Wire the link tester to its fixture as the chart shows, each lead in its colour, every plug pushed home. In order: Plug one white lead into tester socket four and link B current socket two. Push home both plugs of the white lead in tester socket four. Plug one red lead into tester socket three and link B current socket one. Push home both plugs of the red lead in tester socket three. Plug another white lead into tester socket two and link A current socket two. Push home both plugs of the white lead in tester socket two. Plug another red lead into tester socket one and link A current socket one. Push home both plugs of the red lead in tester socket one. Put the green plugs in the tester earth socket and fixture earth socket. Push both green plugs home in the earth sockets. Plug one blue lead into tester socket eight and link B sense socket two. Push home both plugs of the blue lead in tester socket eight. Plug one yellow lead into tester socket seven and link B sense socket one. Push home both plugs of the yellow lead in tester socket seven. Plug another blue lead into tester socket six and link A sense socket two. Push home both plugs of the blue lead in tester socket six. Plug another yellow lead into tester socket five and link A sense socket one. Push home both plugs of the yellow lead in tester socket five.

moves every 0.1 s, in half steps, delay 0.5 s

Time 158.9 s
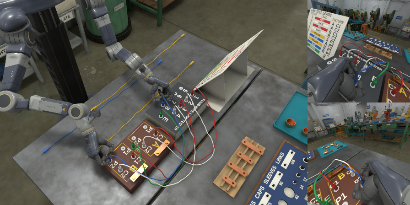C551 R451743368570570486481500402015t517526607i517569608m506544577r490540566l478539559e341708416 L510737439512569429401500484016t517474606i517430608m506456576r490460566l479461559e442739533

R478480511491482525500t500502500i500499500m499500500r500500501 L521482568524516494500t500498500i500502500m500501500r500500501l500501500
R478484513492480529500t501503499i501495499m500500499r500500499 L530488572529518491500t500497499i500504499m500500499r500500499
R480488520492478531500t500499501i500500501m500500501r500500501 L538494574529518491500t500492498i501508497m500500497r500500497l500500498
R483494524490478530500 L540500575529518491500t500499500i500502500m500499500r500499500l500499500
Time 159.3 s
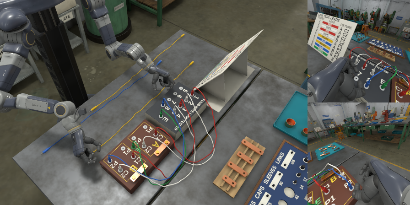C551 R437735367569571487483499401012t517528607i517566608m506544574r490540566l478539559e330704416 L512729454511571430401501485013t517473606i517434608m506456575r490460566l479461559e442740538

R489502526490480530500m500500501e502456486 L540502573532518490500t500502502i499497502m500500502r500500501l500500501
R493510525490480530500e510460486 L543504570532520490500t500505502m500500502r500500502
R498516524490478530500e516468488 L543508570531520492500m500500501
R500520523490478528500e520472489 L543510570531518492500i500499500
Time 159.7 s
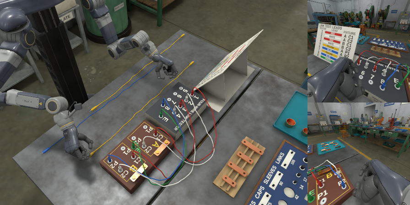C551 R433733369556582491496491400008t518531606i518563607m506543574r490540566l478539559e326693413 L517726468508582443400508497008t517470605i518437607m506457573r490460565l479461559e446739540

R499522518492480529500 L544514568531518492500
R498524516492480531500 L544514568530518489500
R498526514490480530500 L542520567530518489500e519494528
R499526512490480528500 L541524565532518490500
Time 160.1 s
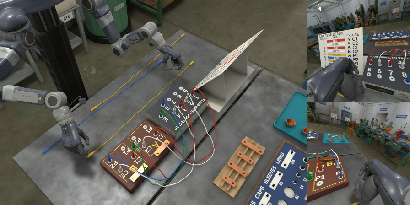C551 R430735375535593491518484403010t517529607i518564608m506543575r490540567l478539559e328685410 L528728486507593465402514516009t517470606i518436608m506456574r490460566l478461560e452737543

R497526510490480528500 L541528565532518490500
R497528510490478530500 L537534562529518491500
R497528510490478530500e537482493 L536540559529518491500
R497528510490480528500e541482494 L534544559531518492500
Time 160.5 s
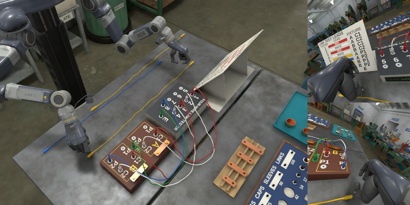C551 R429741378515598488536484408010t517529607i518564608m506543575r490540567l478539559e333680408 L538732502510598486407515533010t517471606i518436608m506456574r490460566l478461560e457735548

R498528508490480528500 L533548556532518490500
R498526508490480528500 L530552551530518489500
R498524508493482527500 L525552546527518491500
R498524506493484525500 L521548539523514492500
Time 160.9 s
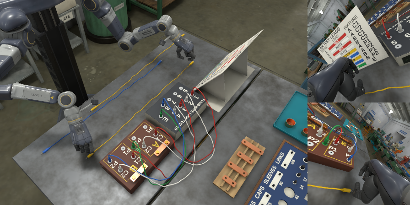C551 R428746379497598483552487416010t517529607i518564608m506543575r490540567l478539559e340677406 L546738514516599505412512547010t517471606i518436608m506456574r490460566l478461560e459735553

R498522506493488517500 L516540531516508494500
R497520505495492511500 L510530523509506496500
R497510503498494506500 L505516514
R498502501
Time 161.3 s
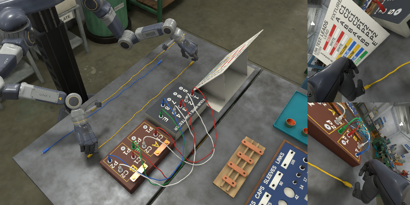C551 R427753381477594473568496426010t517529607i518564608m506543575r490540567l478539559e348675406 L554750528525593527422504562010t517471606i518436608m506456574r490460566l478461560e457736558

hold
hold
hold
hold
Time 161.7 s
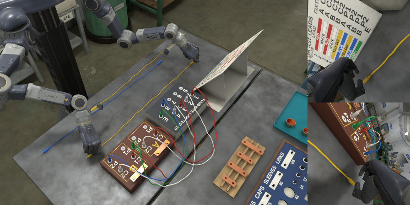C551 R427757381470590468573500432010t517529607i518564608m506543575r490540567l478539559e352675406 L557757533529590533425500566010t517471606i518436608m506456574r490460566l478461560e456737559

L498498499
hold
L498500499
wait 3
R498510501 L498510501
